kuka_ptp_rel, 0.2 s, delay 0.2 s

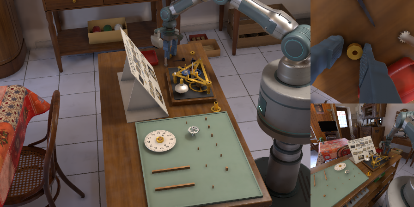R joints 37 63 64 7 52 1, 609 -406 12, 6 8 -99, 67 73 10, 33. Torso joints 165. Base. Camera 554 1607 1242, 5 -79 -61, -100 -3 -5

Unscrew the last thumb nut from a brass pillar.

PTP_REL {A1 -0.21, A2 -1.25, A3 0.30, A4 -0.10, A5 0.90, A6 0.36}
GRIP(31.0)
